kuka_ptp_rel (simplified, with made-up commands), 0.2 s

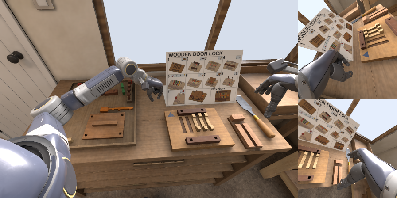R joints 50 84 -56 99 63 -96 37, 530 -240 250, 0 0 -100, 100 0 0, 96, tips 15 -12 123, 21 106 124, 4 106 125, -13 107 122, -28 104 102. L joints 47 71 -73 86 78 -67 -10, 563 154 104, -1 -6 -100, -73 69 -3, 8, tips 15 -30 125, 16 -63 126, 6 -43 74, -10 -40 66, -21 -39 60. Torso joints 528. Base. Head 20 45. Camera 110 27 571, 66 24 -71, 34 -94 0

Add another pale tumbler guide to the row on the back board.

R: PTP_REL {A1 -0.06, A2 0.18, A3 0.13, A4 -0.15, A5 0.13, A6 -0.10, A7 -0.04}
L: PTP_REL {A1 7.16, A2 -0.43, A3 0.15, A4 1.79, A5 -2.46, A6 -0.23, A7 2.89}
L: GRIP(8.8)
SET_torso({t1 -1.4})
